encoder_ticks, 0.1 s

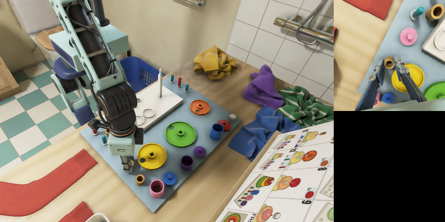R joints 33 48 19 89 -19 47 -52, 547 -192 40, -1 0 -100, -71 71 1, 26. Torso joints 364. Base. Camera 839 -351 634, -46 50 -74, 70 71 4
2429,2589,2263,3064,1832,2580,1454,26,364,0,0,2048

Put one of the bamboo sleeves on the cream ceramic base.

2429,2582,2265,3067,1834,2585,1454,0,364,0,0,2048
